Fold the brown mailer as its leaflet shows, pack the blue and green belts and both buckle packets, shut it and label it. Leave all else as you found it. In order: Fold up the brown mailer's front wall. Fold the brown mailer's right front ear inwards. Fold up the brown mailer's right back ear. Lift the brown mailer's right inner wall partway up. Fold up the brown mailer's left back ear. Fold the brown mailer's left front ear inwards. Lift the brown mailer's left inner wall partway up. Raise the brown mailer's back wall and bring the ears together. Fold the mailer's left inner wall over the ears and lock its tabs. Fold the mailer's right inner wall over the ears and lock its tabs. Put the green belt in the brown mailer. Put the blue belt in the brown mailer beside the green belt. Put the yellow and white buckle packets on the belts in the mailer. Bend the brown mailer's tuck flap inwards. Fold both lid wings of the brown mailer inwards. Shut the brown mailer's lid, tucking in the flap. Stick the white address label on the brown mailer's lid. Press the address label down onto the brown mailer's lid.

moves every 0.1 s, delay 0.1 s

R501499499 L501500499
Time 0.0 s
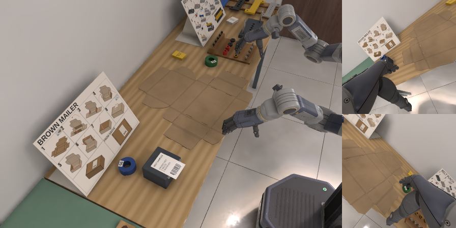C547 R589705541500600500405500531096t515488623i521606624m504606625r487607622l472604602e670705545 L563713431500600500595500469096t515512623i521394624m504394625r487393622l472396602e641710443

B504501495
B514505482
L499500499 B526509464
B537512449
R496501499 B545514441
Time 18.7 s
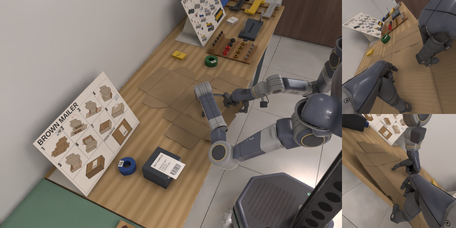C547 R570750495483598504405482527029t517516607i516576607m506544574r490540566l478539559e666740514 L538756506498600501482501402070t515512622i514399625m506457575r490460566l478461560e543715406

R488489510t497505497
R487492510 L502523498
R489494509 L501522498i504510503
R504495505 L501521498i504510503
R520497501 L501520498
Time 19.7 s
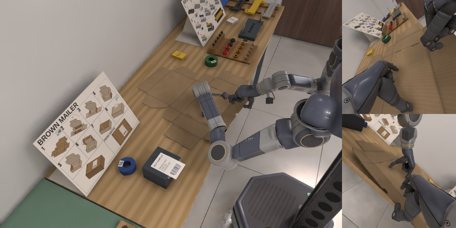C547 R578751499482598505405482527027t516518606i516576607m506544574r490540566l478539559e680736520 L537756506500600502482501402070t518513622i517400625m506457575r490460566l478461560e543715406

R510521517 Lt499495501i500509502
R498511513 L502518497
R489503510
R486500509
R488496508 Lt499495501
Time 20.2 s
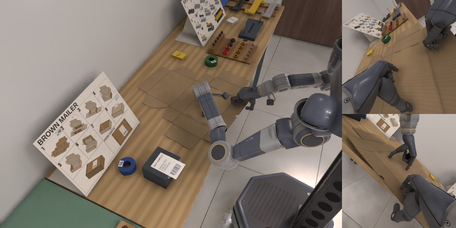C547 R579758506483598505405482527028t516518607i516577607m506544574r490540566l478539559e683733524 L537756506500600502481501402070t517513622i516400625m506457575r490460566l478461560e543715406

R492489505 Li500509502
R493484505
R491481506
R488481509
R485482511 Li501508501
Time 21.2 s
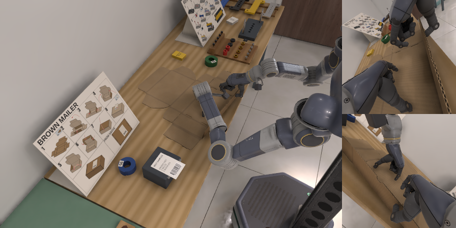C547 R565745516483598505405483527029t517516607i516577607m506544574r490540566l478539559e665730532 L537756506500600501481501402070t517513622i515400625m506457575r490460566l478461560e543715406

R478507516
R482509514t498503498
R487509511
R497505503e501498502 Lt498495501
R511496494e508501500
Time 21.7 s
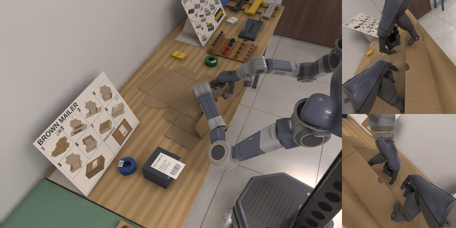C547 R557747522483598504405483527027t516518606i516577607m506544574r490540566l478539559e661727534 L537756506500600501481501402070t517513622i515400625m506457575r490460566l478461560e543715406

R521492489
R526496488500502500500t500499499 Lt498494501
R530502492t500499500
R534509498500502499500t500498500e535510482
R535511508500503499500e541505484
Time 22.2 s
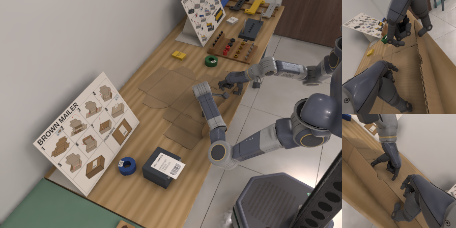C547 R570745517482598505406482529026t515519606i516577607m506544574r490540566l478539559e674732527 L537756506500600501481501402070t517513622i515400625m506457575r490460566l478461560e543715406

R533511521500504499500t500498500e543499488
R528507528499504500500t501499500
R521501531500503500500
R513498524
R505499511500500500500 Lt498494501
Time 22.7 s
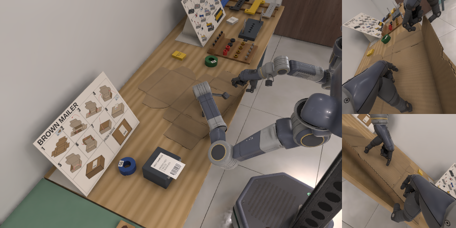C547 R585748530482598507408481535027t516518606i516577607m506544574r490540566l478539559e692729524 L537756506500600501482501402070t516513622i515400625m506457575r490460566l478461560e543715406

Lt497494501
hold
hold
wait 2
R497502501
hold
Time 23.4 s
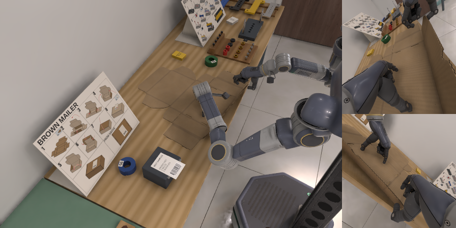C547 R586748531482598507408481535027t516518606i516577607m506544574r490540566l478539559e692729524 L537756506500600501482501402070t516513622i515400625m506457575r490460566l478461560e543715406

hold
hold
Lt497494501
hold
hold
hold
Lt496494501
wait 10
Lt495494500
hold
hold
hold
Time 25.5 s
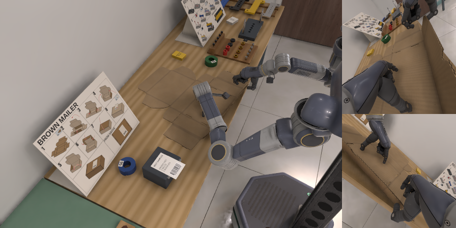C547 R586748531482598507408481535027t516518606i516577607m506544574r490540566l478539559e692729524 L538756506500600501482501402070t516513622i515400625m506457575r490460566l478461560e543715406

Lt495494501
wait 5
Li502509502
hold
hold
hold
Lt494494500
hold
Lt494494501
hold
hold
Lt494493501
L500518497
hold
hold
hold
hold
R493499506500497499500
R486497511500493499500
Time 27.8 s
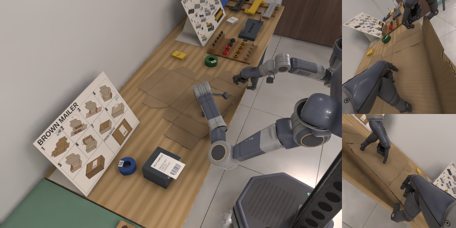C547 R585748531482598507408481534027t516518606i516577607m506544574r490540566l478539559e691728526 L538756506500600502482501402070t515513622i515400625m506457575r490460566l478461560e543716406

R479496512499489498500
R473495509499485497500
R470494504499483497500t499499500
R470495498499483497500
R472495491500483497500
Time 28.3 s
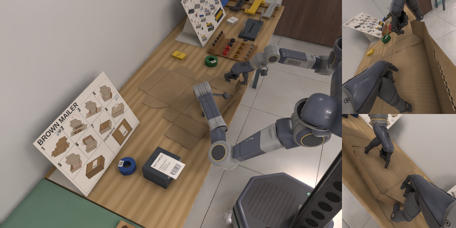C547 R574746535486599502402486513028t516517606i516577607m506544574r490540566l478539559e682720540 L538756506500600501482501402070t515513622i515400625m506457575r490460566l478461560e544716406

R474497486500483497500 Lt493493501
R478498480500483495500e469481515
R483499476501483494500t500501500e468481513
R489500472502482492500
R495502469503482490500
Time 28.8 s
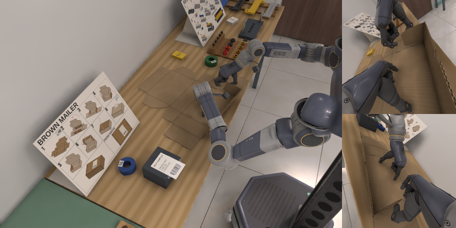C547 R562744525496600499403496476028t515517607i516577607m506544574r490540566l478539559e661707551 L538756506500600502482502402070t515513622i515400625m506457575r490460566l478461560e543716406

R499504469504482490500
R503506470504483491500t501500500
R507508473504485493500
R509510476504486494500
R509510480503488494500t501500499
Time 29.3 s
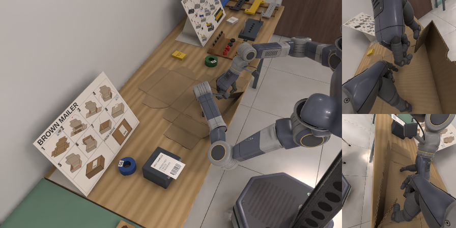C547 R564746509511599508416514447028t516517607i516577607m506544574r490540566l478539559e648703551 L538756506500600501482501402070t515513622i515400625m506457575r490460566l478461560e543716406

R507509485503491495500e489495499
R505507490502495497500
R503504496500499499500t501500500 Lt493494500
R497496508497506503500
R491489520496513506500 Li502509502
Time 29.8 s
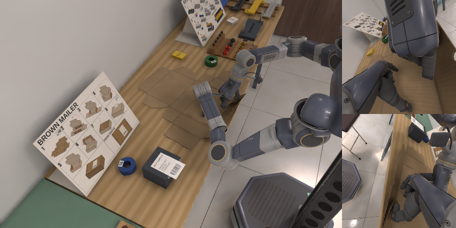C547 R567750503516598513424521438027t516518606i516577607m506544574r490540566l478539559e645702550 L538756506500600501482501402070t515513622i515400625m506457575r490460566l478461560e543716406

R491486530495518509500
R494486536494522511500
R501489537494524512500t499500500e540513499
R507493535495523512500e543515495
R513497530498520510500 Li502509502
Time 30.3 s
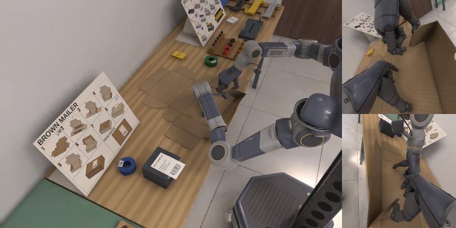C547 R565742520498600500404498472027t517518606i516577607m506544574r490540566l478539559e665708550 L538756506500600502482501402070t515513622i515400625m506457575r490460566l478461560e543716406

R515499524499517506500
R511490517499509503500
R504480516500501502500
R493481528502491504500
R481489542504483507500
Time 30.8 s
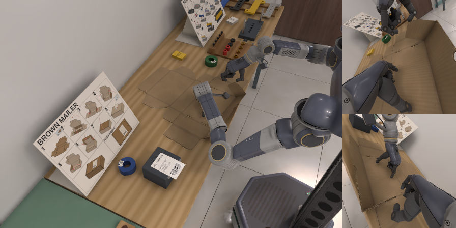C547 R570736532488599499401488489027t516518606i516577607m506544574r490540566l478539559e675709549 L538756506500600502483501402070t515513622i515400625m506457575r490460566l478461560e543716406

R473498549504479510500
R470506549504478510500
R468517543505479508500
R468526536506480506500 Lt492493501
R471532529507483504500
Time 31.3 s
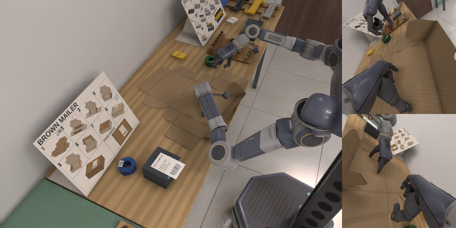C547 R554738557472596499416475452027t516518606i516577607m506544574r490540566l478539559e658707550 L538756506500600502483501402070t515513622i515400625m506457575r490460566l478461560e543716405

R476535523506486502500
R485534513505490501500e468494495
R493529504503495500500
R499518500502499499500
R500508499
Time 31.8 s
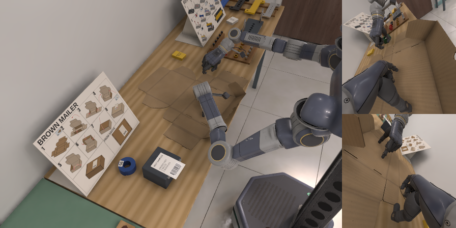C547 R545755565470595500428477434027t516518606i516577607m506544574r490540566l478539559e643706547 L538756506500600502483502402070t515513622i515400625m506457575r490460566l478461560e544716405

hold
hold
hold
hold
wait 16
R499505500
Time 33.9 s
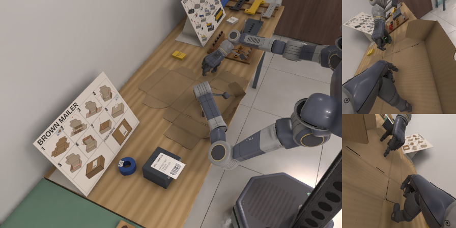C547 R546755565470595501428478434027t516518606i516577607m506544574r490540566l478539559e643706547 L538756506500600502483502402070t515513622i515400625m506457575r490460566l478461560e544716405

R498510499
R498510498
R498507498
R496504496
R495505494t500499500
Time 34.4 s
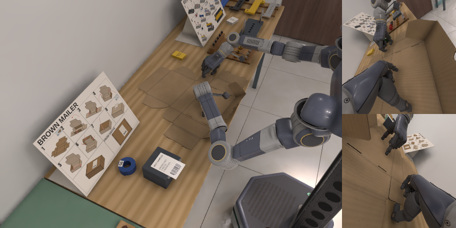C547 R545758564470595501428478435027t516518606i516577607m506544574r490540566l478539559e642707546 L538756506500600502483501402070t515513622i515400625m506457575r490460566l478461560e544716406

R495504493
R496504494
R496503495
R496502495t502501500
R496501495
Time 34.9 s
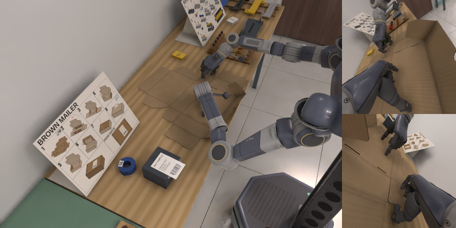C547 R544758563470596502427479435029t515516607i516577607m506544574r490540566l478539559e642707546 L538756506500600502483502402070t515513622i515400625m506457575r490460566l478461560e544716405

R496499495 Lt493493501
R496495494t502502499
R495491493t502503499
R494489492t502504498 Lt493493501
R493487490
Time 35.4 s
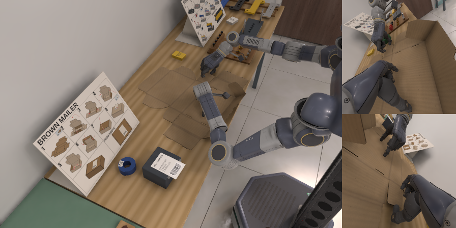C547 R544755563470595502427479435031t516514608i516577607m506544574r490540566l478539559e643706547 L538756507500600502483502402070t514514622i515401625m506457575r490460566l478461560e544716405

R492485488t502505497
R490485486t502506497
R489486484t502506497
R488488482e497495502 Lt494493501
R487492481t503504498 Lt495493501
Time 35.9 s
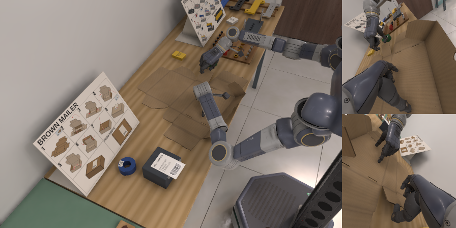C547 R541745559470595502427479435027t515518606i516577607m506544574r490540566l478539559e643703549 L538756506500600502483502402070t514514622i515401625m506457575r490460566l478461560e544716405

R489495483
R498501496
R508507511t503499500 Lt496494501
R513521521t503497501 Li503508502
R513534523t500497501
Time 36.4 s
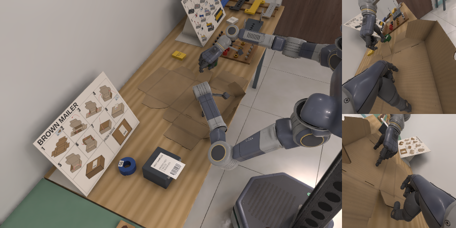C547 R542746561470595501428478434024t518521605i516577607m506544574r490540566l478539559e643704549 L537756506500600502483502402070t514513622i515401625m506457575r490460566l478461560e544716405

R508535514t498497501
R502527504t498498501
R496515495e497502498
R492506490
R490500488
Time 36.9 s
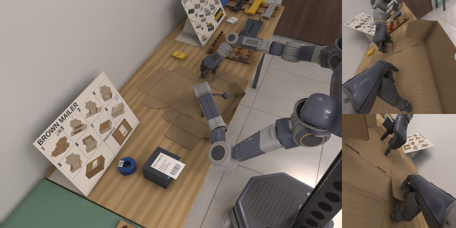C547 R543758563470595501428478434027t516518606i516576607m506544574r490540566l478539559e641707546 L537756506500600502483502402070t515513622i516401625m506457575r490460566l478461560e544716405

R491499487t500499500 Lt496494501i502508502
R493493491
R495485494
R494481494
R493481490
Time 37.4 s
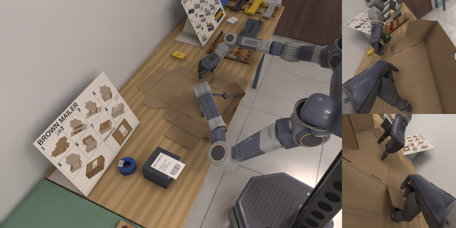C547 R540754558470595501428478435028t516517607i516576607m506544574r490540566l478539559e641706546 L537756506500600502482502402070t515513622i516401626m506457575r490460566l478461560e544716405

R490482487
R489484486
R487488483t500501500
R486491482e492494500 Lt496494500
R485495481
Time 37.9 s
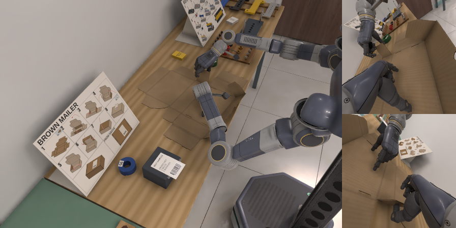C547 R533745549470595501428478434028t516517607i516576607m506544574r490540566l478539559e638703547 L537756506500600502482502402070t515513622i516401626m506457575r490460566l478461560e544716405

R486499481
R486503480
R486507481
R486511482 Lt497494501
R488514484t499500499 Lt498494501
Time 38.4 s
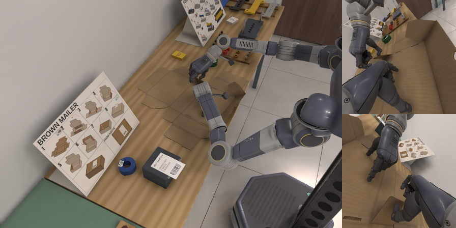C547 R526747538470596501428478434028t516518607i516576607m506544574r490540566l478539559e632704544 L537756506500600502482502402070t515513622i516401625m506457575r490460566l478461560e543716405

R490518487
R491520489 Li501508502
R494517492e494503494
R497510496
R502496504t501499500
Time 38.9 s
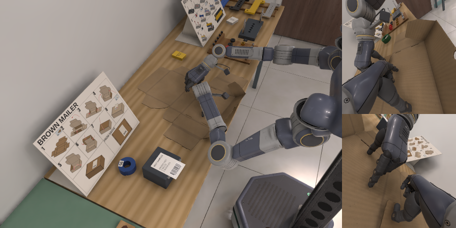C547 R522755533470595501428478434027t515518606i516576607m506544574r490540566l478539559e629706540 L537756506500600502482502402070t515513622i516401626m506457575r490460566l478461560e543715406

R506483510
R510478516 Li501507501
R513481519
R515487521 Li501506501
R515492522
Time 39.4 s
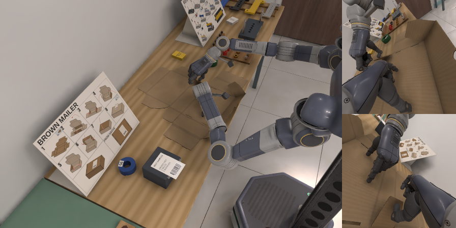C547 R527746540470595501428478434028t516517606i516576607m506544574r490540566l478539559e633704544 L537756506500600502482502402070t515513622i515400625m506457575r490460566l478461560e543715406

R514496522e510496508 Li502507502
R512500519 Li502508502
R507502511
hold
hold
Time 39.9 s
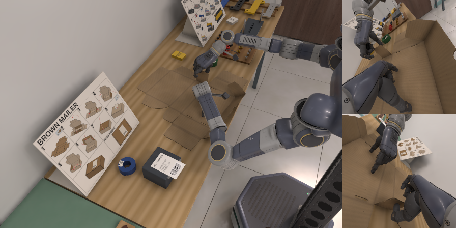C547 R533744549470595501428478434028t516517606i516576607m506544574r490540566l478539559e638703547 L537756506500600502482502402070t515513622i515400625m506457575r490460566l478461560e543716405

hold
hold
hold
hold
hold
hold
hold
hold
hold
Li501508502
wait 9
Li502507501
hold
hold
Li501507502
Li501508502
Li501509502
hold
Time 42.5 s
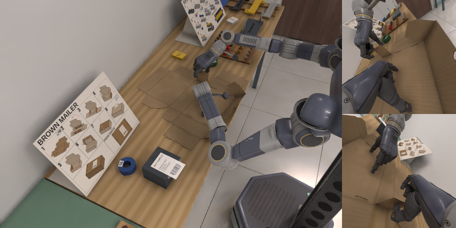C547 R533744549470595501428478434028t516517606i516576607m506544574r490540566l478539559e638703547 L537756506500600502482502402070t515513622i515400625m506457575r490460566l478461560e543716406

hold
hold
hold
hold
hold
hold
hold
hold
Li502508502
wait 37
Li501508502
hold
hold
hold
hold
hold
hold
hold
hold
Li501507501
hold
hold
hold
Li502508502
hold
Li502509502
hold
hold
R500488501
R503477501500501500500
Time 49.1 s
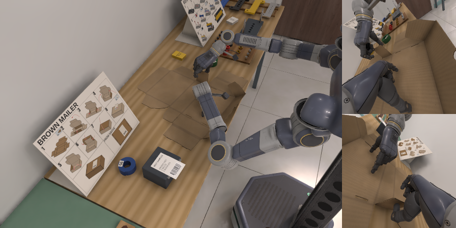C547 R533744549470595501428478434028t516517606i516576607m506544574r490540566l478539559e638703547 L537756506500600502482502402070t515513622i515400625m506457575r490460566l478461560e543716405

R519476502498508500500 Lt498494501
R536481503496516499500e549505514
R548489504494522499500e562509510
R554496504493524499500
R555501503493525499500
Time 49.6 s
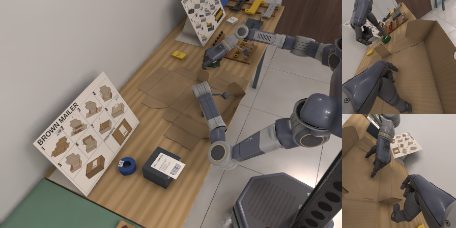C547 R550734550471596503413475457028t516517606i516576607m506544574r490540566l478539559e665705552 L537756506500600502482502402070t515513622i516400625m506457575r490460566l478461560e543716405

R554506502493526498500
R552514501494527497500
R550523501495527496500e548521470
R547528501495526496500e541524463
R543531501495525496500e533527458
